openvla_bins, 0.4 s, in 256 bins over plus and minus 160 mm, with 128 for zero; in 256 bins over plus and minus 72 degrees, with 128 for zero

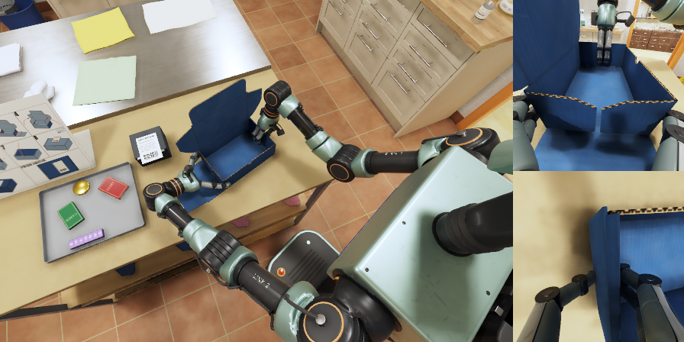R 25 -131 1014, -19 51 84, -77 45 -45, 6, tips 0 -10 142, 12 13 144, -12 13 145. L -157 -13 938, 71 -41 57, 65 70 -29, 126, tips 0 88 136, 12 -89 136, -12 -85 139. Base. Camera 1780, 2 -41 -91

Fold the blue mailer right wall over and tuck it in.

129 127 127 115 112 135 0 128 128 128 128 128 128 128 129 129 128 128 128 128 128 128 255 128 128 128 128 128 128 128 128 128 128 128 128
